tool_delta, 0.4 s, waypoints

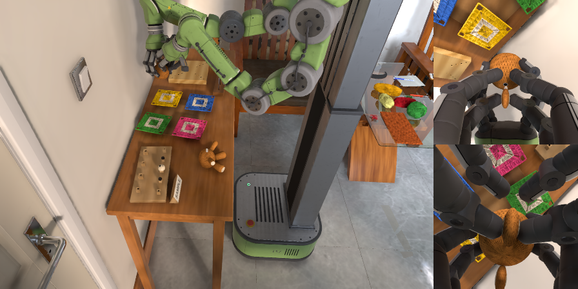R -214 659 1096, 7 95 -31, -71 -17 -68, 43, tips 19 -29 145, 18 30 145, -18 32 145, -18 -30 145. L -187 610 1069, -45 77 45, -82 -16 -55, 7, tips 18 12 146, 18 -11 147, -18 -11 147, -18 11 147. Base. Camera 1643, 1 70 72, 100 -2 0

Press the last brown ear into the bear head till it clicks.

R500500500500500500485t498542480i502441463m501440456r501558456 L503501510504501498501t500500500i500500500m500503499r500498499 B500500500
